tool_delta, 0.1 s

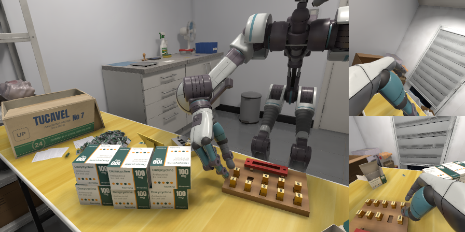R 121 335 466, 49 82 -31, -56 3 -83, 9, tips 21 37 153, 23 79 155, 9 54 92. L 405 -71 551, -81 44 -39, -36 15 92, 119, tips 21 14 152, 30 -130 154, 6 -130 154. Camera 396, -2 37 93, 100 5 0

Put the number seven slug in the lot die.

R502503506500500500499t500500500i500501500m500500500 L500500500
